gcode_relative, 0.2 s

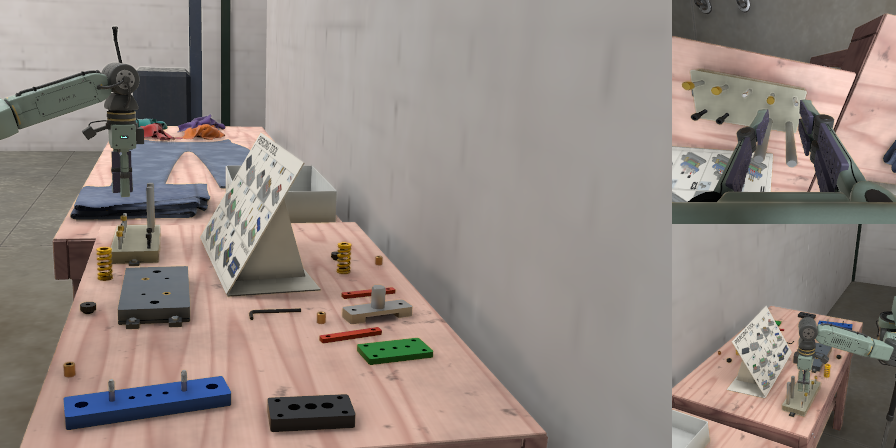R 592 441 129, 0 -1 -100, 3 100 -1, 39. Base. Camera 345 -1299 497, 40 88 -25, 91 -40 4

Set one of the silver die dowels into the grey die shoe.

G91 G1 X7.1 Y12.4 Z-20.3 A0.0 B0.0 C0.0 S22.0
